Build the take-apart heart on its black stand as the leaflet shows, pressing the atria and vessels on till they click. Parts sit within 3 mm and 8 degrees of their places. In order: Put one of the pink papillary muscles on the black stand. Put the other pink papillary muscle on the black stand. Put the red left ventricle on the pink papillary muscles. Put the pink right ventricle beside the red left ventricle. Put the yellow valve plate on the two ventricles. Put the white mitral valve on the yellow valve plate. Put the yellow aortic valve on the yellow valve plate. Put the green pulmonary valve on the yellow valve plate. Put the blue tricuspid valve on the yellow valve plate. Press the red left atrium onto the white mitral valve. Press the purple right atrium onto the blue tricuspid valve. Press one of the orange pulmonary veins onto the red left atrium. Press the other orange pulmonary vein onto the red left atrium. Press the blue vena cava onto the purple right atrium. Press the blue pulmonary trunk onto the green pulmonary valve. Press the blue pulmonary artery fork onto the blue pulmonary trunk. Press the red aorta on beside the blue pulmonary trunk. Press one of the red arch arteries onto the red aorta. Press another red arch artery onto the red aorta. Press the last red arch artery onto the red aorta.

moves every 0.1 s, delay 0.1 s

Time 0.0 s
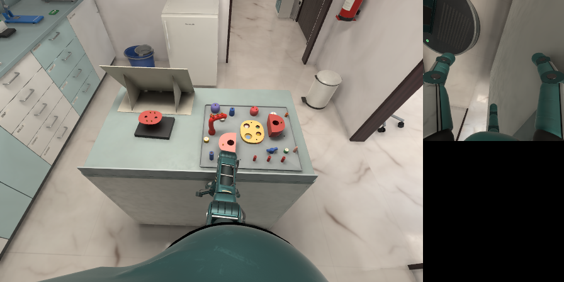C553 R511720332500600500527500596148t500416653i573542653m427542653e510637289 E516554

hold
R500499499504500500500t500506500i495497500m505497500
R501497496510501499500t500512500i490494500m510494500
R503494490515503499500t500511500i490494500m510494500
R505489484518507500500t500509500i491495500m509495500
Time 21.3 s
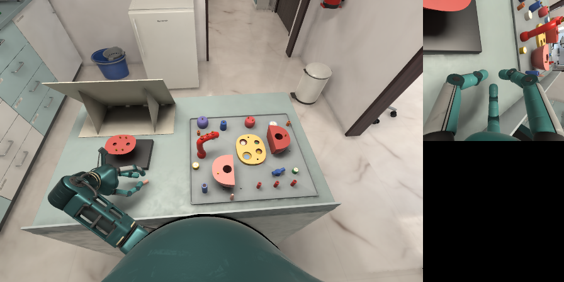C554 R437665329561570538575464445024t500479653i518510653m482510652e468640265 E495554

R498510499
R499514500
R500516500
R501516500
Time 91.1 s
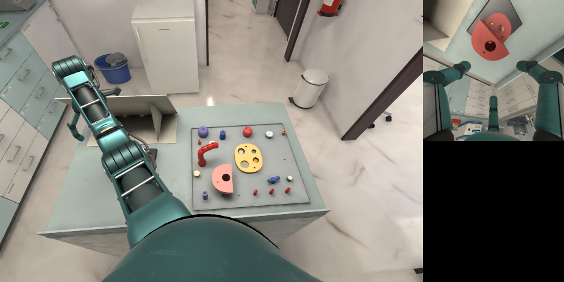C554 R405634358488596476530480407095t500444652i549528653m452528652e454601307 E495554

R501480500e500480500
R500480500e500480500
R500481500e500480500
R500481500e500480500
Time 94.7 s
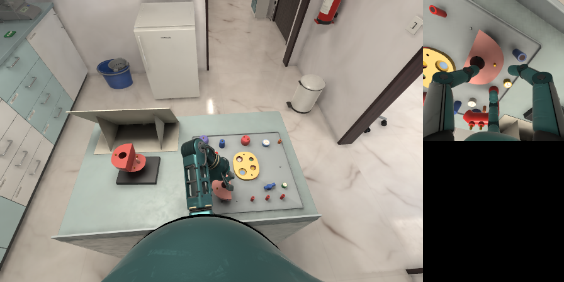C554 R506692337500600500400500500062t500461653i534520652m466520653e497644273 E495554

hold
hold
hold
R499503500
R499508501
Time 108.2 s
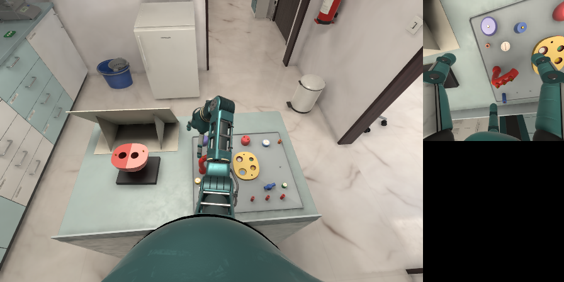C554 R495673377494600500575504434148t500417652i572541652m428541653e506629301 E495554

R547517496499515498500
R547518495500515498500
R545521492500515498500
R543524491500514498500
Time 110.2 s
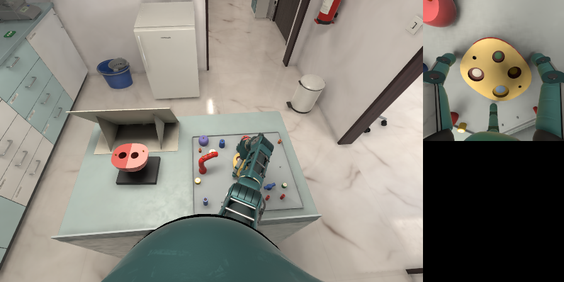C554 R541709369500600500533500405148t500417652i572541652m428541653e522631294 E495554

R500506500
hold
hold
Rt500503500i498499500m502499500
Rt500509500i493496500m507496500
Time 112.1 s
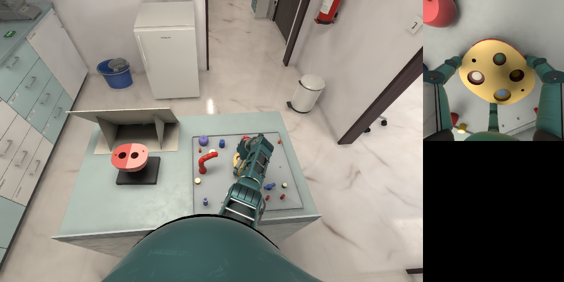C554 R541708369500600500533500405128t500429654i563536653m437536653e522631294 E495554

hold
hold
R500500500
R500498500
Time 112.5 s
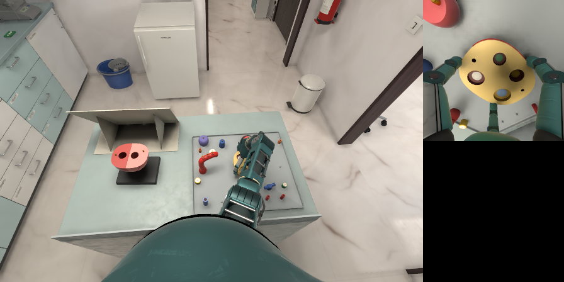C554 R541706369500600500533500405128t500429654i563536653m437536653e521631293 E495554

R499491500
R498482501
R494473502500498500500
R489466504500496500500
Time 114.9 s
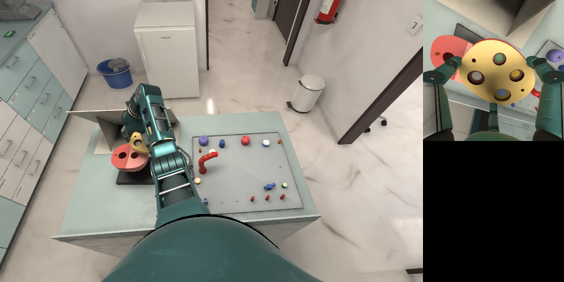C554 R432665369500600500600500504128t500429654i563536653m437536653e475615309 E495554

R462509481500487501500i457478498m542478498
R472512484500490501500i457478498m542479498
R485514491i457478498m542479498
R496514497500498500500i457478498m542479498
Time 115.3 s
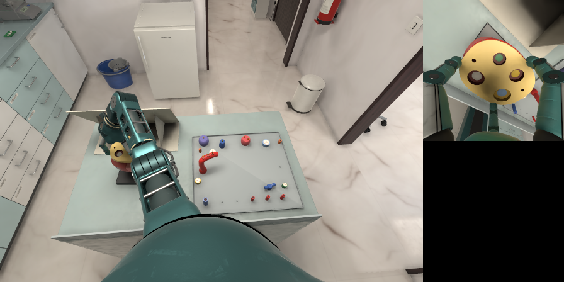C554 R416669361500600500597500523128t500429654i563536653m437536653e466611308 E495554

R501508500i457478498m542479498
R501502500i457478498m542479498
Ri457478498m543479498
Ri457478498m543479498
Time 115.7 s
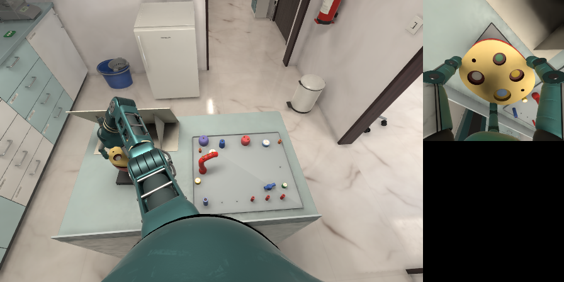C554 R414673360500600499597500525128t500429654i563536653m437536653e465610307 E495554

Ri457478498m543479498
R500501500i457478498m543479498
R501503500i457478498m543479498
R501503500i456478498m543479498
R501503499i456478498m543479498
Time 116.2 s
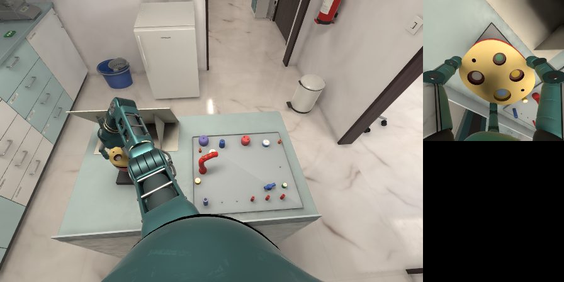C554 R414673360500600500597501525128t500429654i563536653m437536653e465610307 E495554

R500503499i456478498m543479498
R500503499i456478498m543479498
Rt500524501i456478498m543479498
R500500500i456478498m543479498
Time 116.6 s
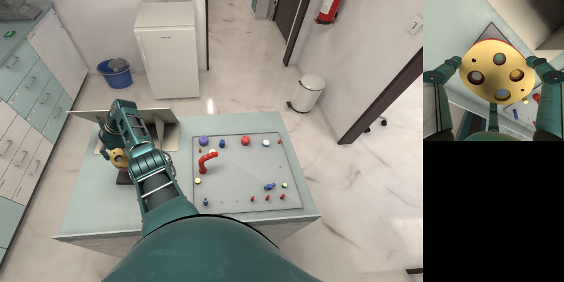C554 R415675360500600500597501525128t500429654i563536653m437536653e465610307 E495554

Ri456478498m543479498
Ri456478498m543479498
Ri456478498m543479498
R500501500i456478498m543479498
R500502500i456478498m543479498
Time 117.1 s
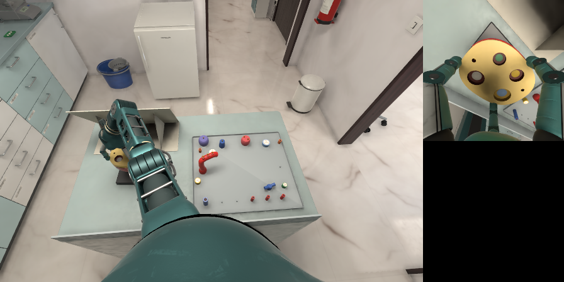C554 R414675360500600500597501525128t500429654i563536653m437536653e465610307 E495554

R500503500i456478498m543479498
R500502500i456478498m543479498
Ri456478498m543479498
Ri456478498m543479498
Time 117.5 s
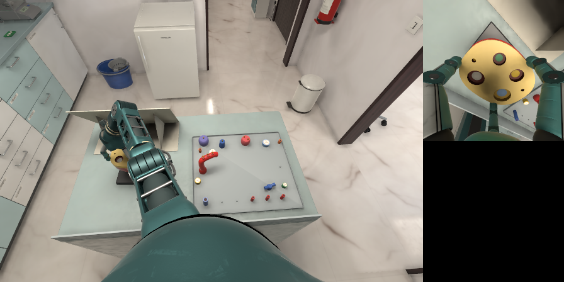C554 R414676360500600500597501525128t500429654i563536653m437536653e465610308 E495554

Ri456478498m543480498
Ri456478498m543480498
R500501500t500517502i466484501m533484501
Rt500506501i489495502m511495502
Rt500499500i501500500m499500500
Rt500499500
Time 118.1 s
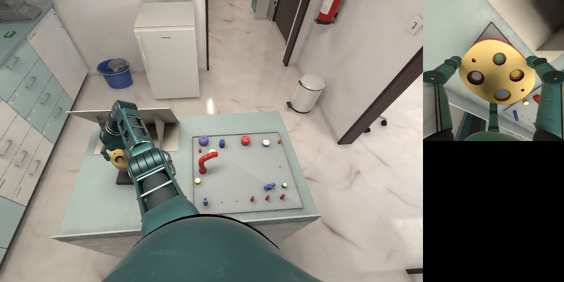C554 R414676360499600500597501525131t500427654i564537653m436537653e464610308 E495554

R500500500t500499500i501501500m499501500
Rt500498500i501501500m499501500
Rt500494500i504502501m496502501
Rt500494499i504502500m495503500
Rm497502500
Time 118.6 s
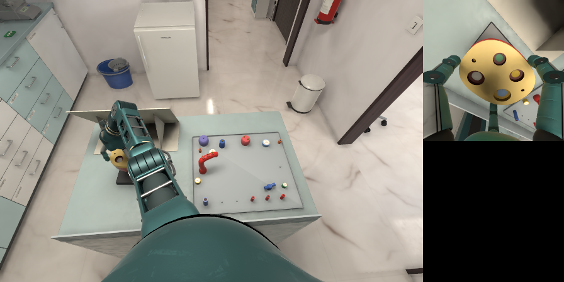C554 R414676360500600500597500525137t500424654i567539653m433539653e465610308 E495554

hold
hold
hold
hold
R500493500
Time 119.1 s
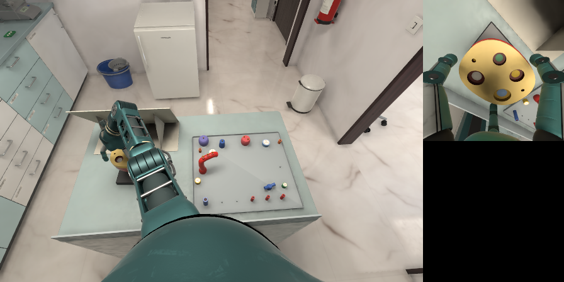C554 R414676360500600500597500525145t500420653i570540653m430540653e465610308 E495554

R502485499
R511481498
R521482498
R528484503500501500500
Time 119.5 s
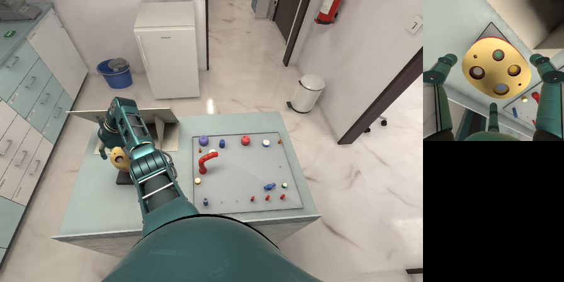C554 R416671359499600500597501525145t500420653i570540653m430540653e466613306 E495554

R531486508t500503500i498499500m501499500
R532488513499502500500t500509500i493496500m506497500
R532490516499503500500t500512500i490494500m509495500
R532491518500505500500i490495499m509495499
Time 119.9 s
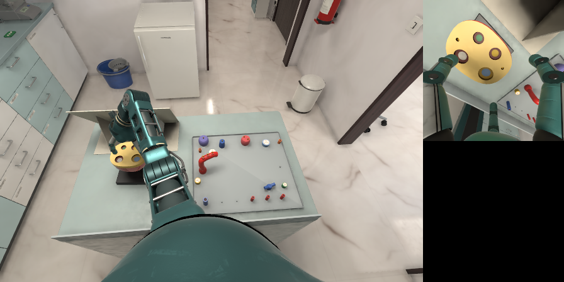C554 R426666361499600500597501524142t500421653i568539653m431540653e473616307 E495554

R532493518500508499500t500506499i491495499m508495499
R532495517500512499500t500504500i490494500m509495500
R532497516500516499500t500504500i489494500m510494500
R529501512500519500500t500506500i489494500m510494500
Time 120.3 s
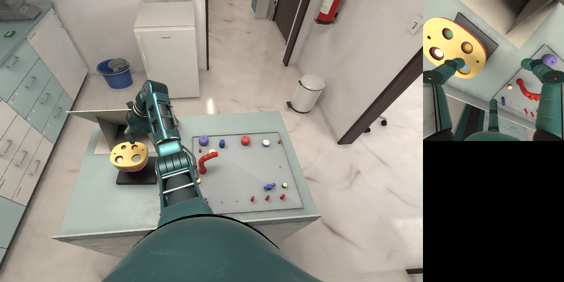C554 R442662370499600500599501512113t500434653i554531652m444533653e480616310 E495554

R525503509500520500500t500508500i489494500m510494500
R522505506500520500500t500508500i489494500m510494500
R520506504500520499500t500508500i490494500m510494500
R519508503500521499500t500508500i490494500m510494500
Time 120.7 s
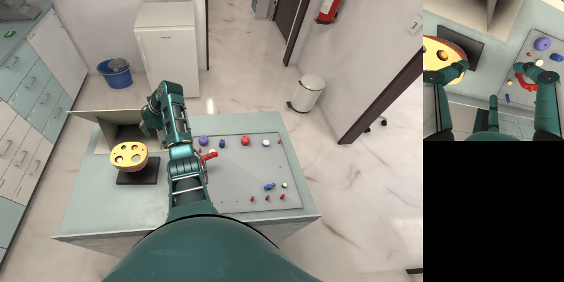C554 R453663374499600500599501484088t500442653i541524652m456526653e486619308 E495554

R519509503500521500500t500508500i490494500m511494500
R519510502500520500500t500511500i490494500m511494500
R519510502501520500500t500512500i496498500m510494500
R520512502501521499500t500512500i496498500m505497500
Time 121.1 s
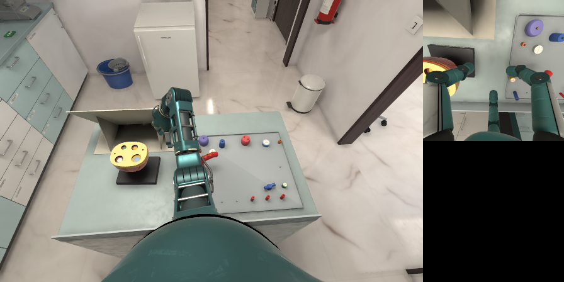C554 R461667375499600499590500455062t500453653i529517652m468518653e489624305 E495554

R520513502500521499500t500513500m503498500
R521514502500520500500t500503499i494497499m505497498
R524516503500520500500t500510496i484491494m516491493
R526518504500520499500t500502500i499500500m501499500
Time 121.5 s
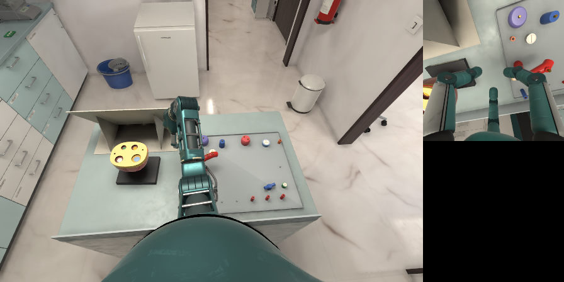C554 R469672376499600500572500431044t500467653i525515652m475515652e492629300 E495554

R527520505500520499500t500509499i494497498m506496498
R528522505501519500500t500500502i508505503m492505503
R529523505501517500500t500499501
R529523507500515499500
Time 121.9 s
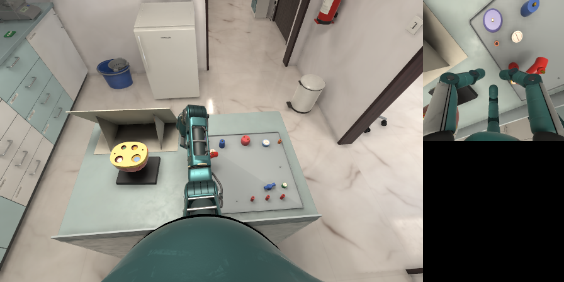C554 R480680378499600500549500413030t500474651i519511650m481511650e496631298 E495554

R528523508500513499500
R527524508501511500500
R526525508501509500500
R524526507500507500500
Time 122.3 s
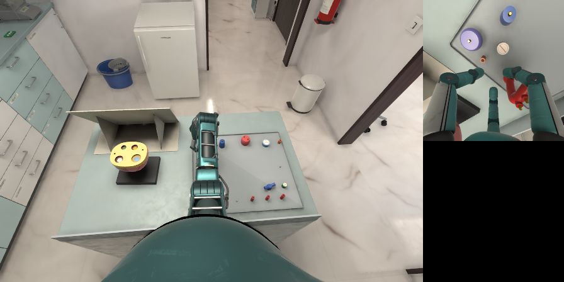C554 R492690381500600500531500405041t500471652i525514652m475514652e500631298 E495554

R521526507500505499500
R516524506501503499500
R511520504
R505512502
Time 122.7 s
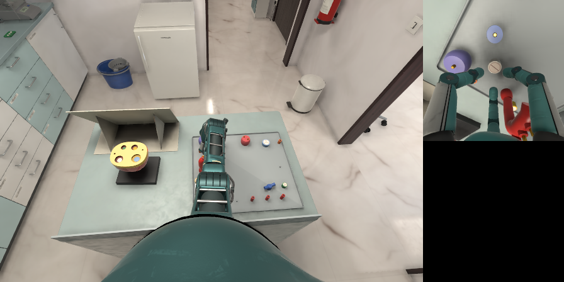C554 R501701384500600500524500403041t500471652i525514652m475514652e503627303 E495554

hold
R500500500500500500500
hold
hold
R500505500
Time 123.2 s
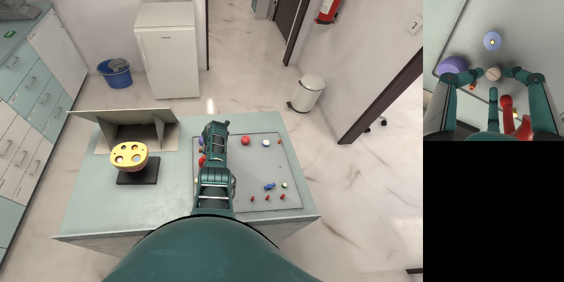C554 R503704385500600500523500403041t500471652i525514652m475514652e504625305 E495554

R500511500
R500512501
R500510501500501500500
hold
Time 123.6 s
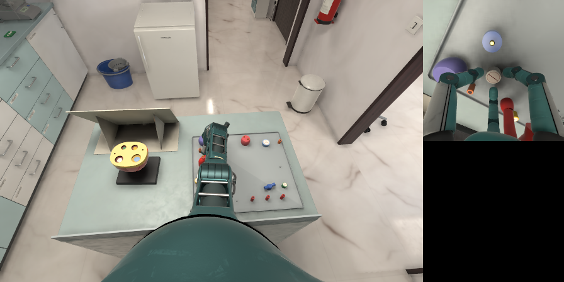C554 R503708385500600500524500403041t500471652i525514652m475514652e504622308 E495554

hold
R500500500
Rt500503500i498499500m501499500
Rt500508500i493496500m506496500
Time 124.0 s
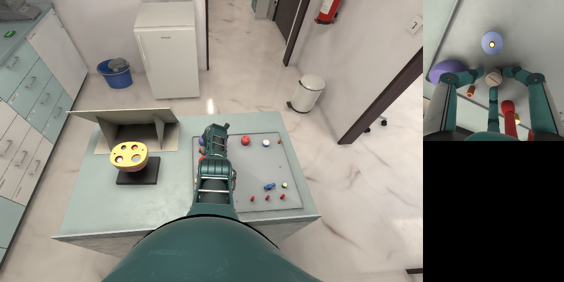C554 R503709385500600500523500403041t500471652i525514652m475514652e504621309 E495554

Rt500512500i490494500m509495500
Rt500511500i490494500m510494500
Rt500501500i499499500m501500500
Rt500507496i490494494m509495495
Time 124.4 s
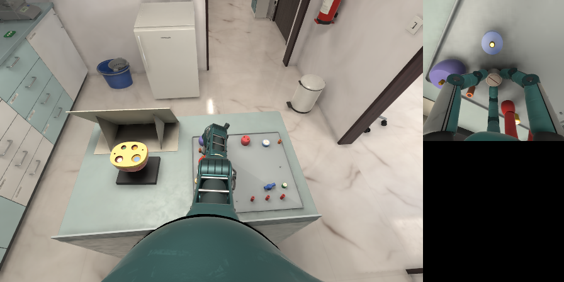C554 R503709385500600500523500403028t500479654i520511654m480512653e504621309 E495554

Rt500514492i481489488m518489489
Rt500520489i475486484m524486485
Rt500518490
Ri477487486
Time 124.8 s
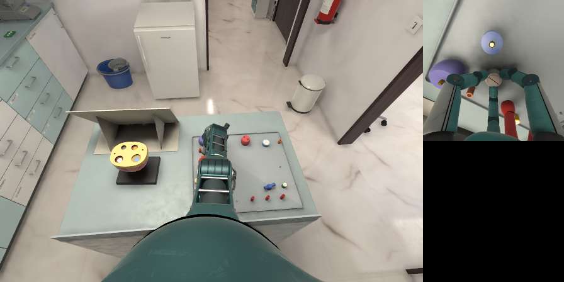C554 R503709385500600500523500403026t500480652i518511652m481511652e504621309 E495554

Rt500517491
hold
hold
R500495500
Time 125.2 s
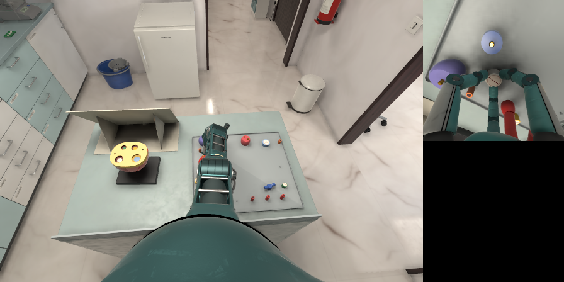C554 R503709385500600500523500403026t500480652i518511652m481511652e504621309 E495554

R500491500
R500487499
R500486499
R500491499
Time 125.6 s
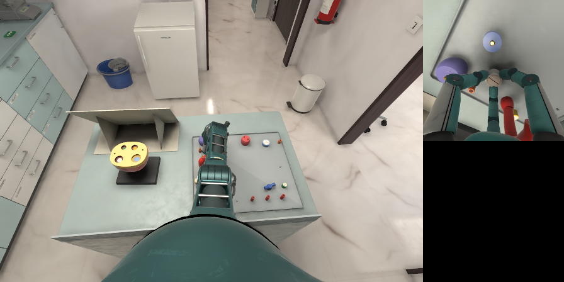C554 R503706385500600500523500403026t500480652i518511652m481511652e504624306 E495554

hold
hold
hold
R496493499
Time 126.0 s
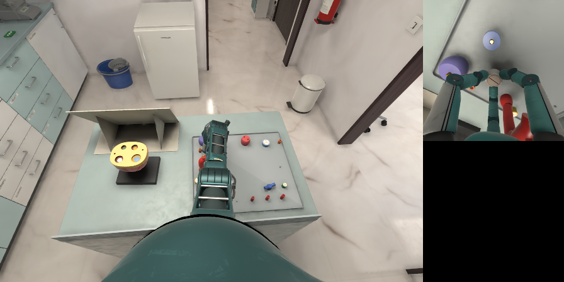C554 R503704384500600500523500403026t500480652i518511652m481511652e504625305 E495554

R492485496
R485480493500499500500
R478477491500498500500
R469473489500497500500
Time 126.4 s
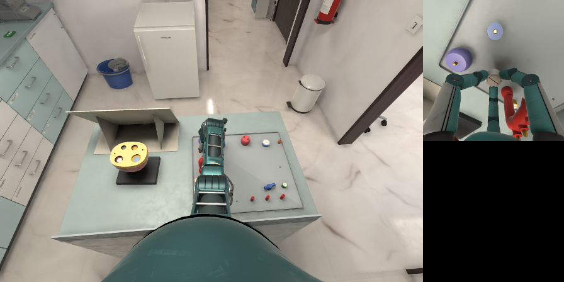C554 R498697383500600500523500403026t500480652i518511652m481511652e502629301 E495554

R463471488500496500500
R457468489499494500500
R453467490499492500500
R450466492499490500500t500517492i476487485m523487486
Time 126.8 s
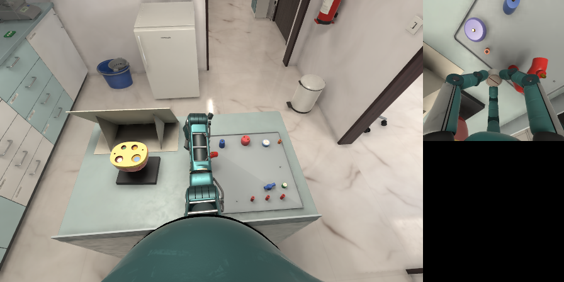C554 R482685378500600500530500405026t500480652i518511652m481511652e496633296 E495554

R448467493499488500500
R447467494500484500500
R448470493500481500500
R447473490499478500500i476488486m523487486
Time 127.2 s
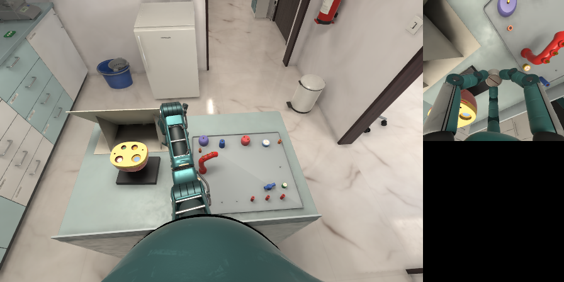C554 R461671375501600500549500413026t500480652i518511652m481511652e487630297 E495554

R446477485499477501500
R447484478499478501500
R447490473499479500500i476488486m523488486
R447496471500482500500i476488486m523488486
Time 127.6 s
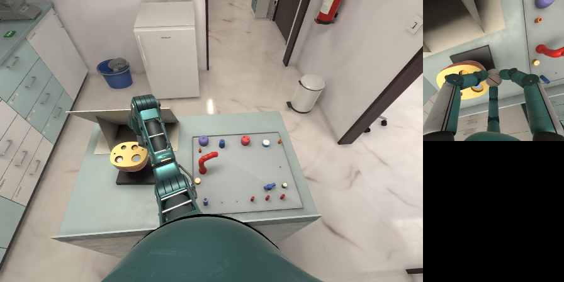C554 R438663367501600500574499433026t500480652i518511652m481511652e478626299 E495554

R448501471500486500500i476488486m523488486
R451505476499490501500i476488485m523488486
R455507484499493501500i476488485m523488486
R464511492500496501500i476488485m523488486
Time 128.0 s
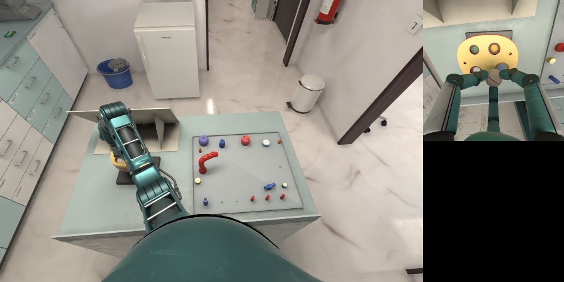C554 R417663357501600499585499448026t500480652i518511652m481511652e468625296 E495554

R474513497i476488486m524488486
R486514499500499500500i476488486m524488486
R495513500i476488486m524488486
R500509500i476488486m524488486
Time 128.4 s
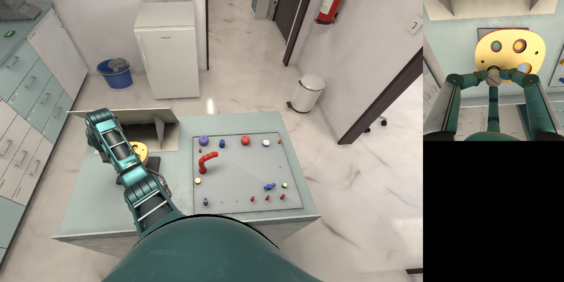C554 R407669355501600499587498451026t500480652i518511652m481511652e462621295 E495554

Ri476488486m524488486
R501500500i476488486m524488486
Ri476488486m524488486
Ri476488486m524488486
R501502500i476488486m524488486
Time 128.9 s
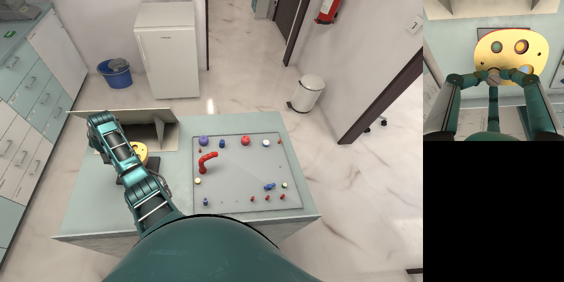C554 R407670355501600499587499451026t500480652i518511652m481511652e462622295 E495554

R501503500i476488486m524488486
R501504500i476488486m524488486
R500503500i476488486m524488486
R500503500i476488486m524488486
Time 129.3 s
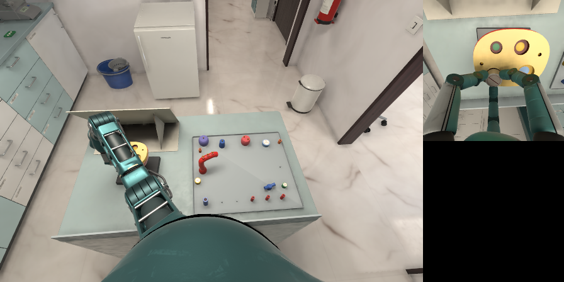C554 R408671355501600499587499451026t500480652i518511652m481511652e463622295 E495554

R500503500i476488486m524488486
R500503500i476488486m524488486
R500503500i476488486m524488486
Ri476488486m524488486
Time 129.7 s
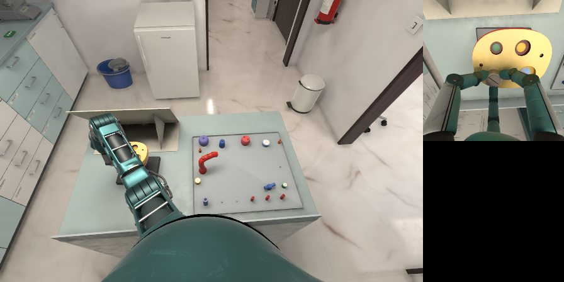C554 R408672355501600499587499451026t500480652i518511652m481511652e463622295 E495554

Ri476488486m524488486
Ri476488485m524488486
Ri476488485m524488486
Rt500513494i481491490m518491490
Rt500504498i493497497m507497497
Rt500499500i501500500m499500500
Rt500499500
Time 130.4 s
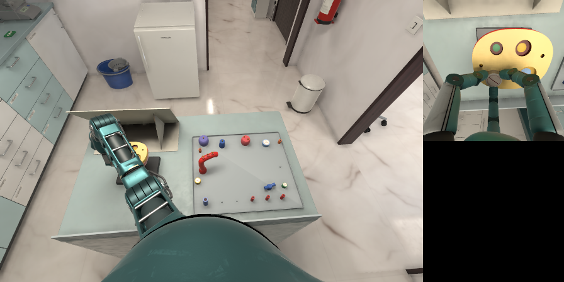C554 R408673355501600499587499451027t500479652i519511652m480512652e463622295 E495554

Rt500498500i501501500m499501500
Rt500498500i501501500m499501500
Rt500495500i504502500m496502500
Rt500495500i504502500m496502500
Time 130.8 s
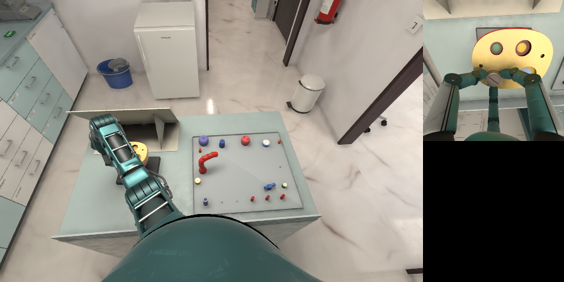C554 R408673355501600499587499451032t500476652i521512652m478513652e463622295 E495554

hold
Rt500498500i502501500m499501500
hold
hold
R500493500
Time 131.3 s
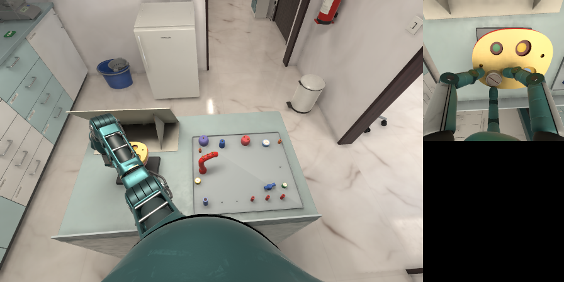C554 R408673355501600499587499451041t500472652i525514652m475515652e463622295 E495554

R501485500
R505479501501495500500
R510478502501488500500
R516483503502481501500
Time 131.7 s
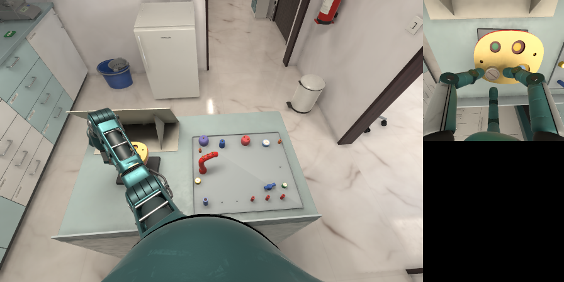C554 R408668355501600500588499453041t500472652i525514652m475515652e463622295 E495554

R521489504504475502500t500502500i498499500m502499500
R526496503507470503500i496498499m503498499
R527498503511468505500t500507498i490494496m510494497
R527501502514469505500t500501500i498499500m501499500
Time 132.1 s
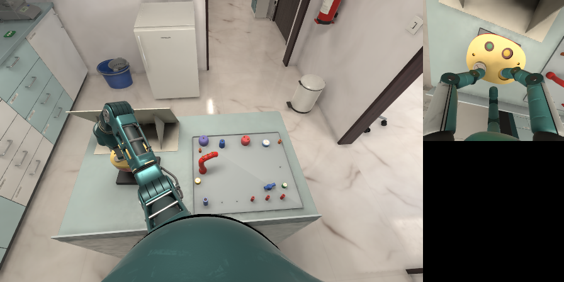C554 R418663357496600508599505491036t500473652i523513652m477513652e469624296 E495554

R526502501517469504500t500499501i502501501m498501501
R525503501518470501500i505503502
R525504501519471499500
R524506501520472497500
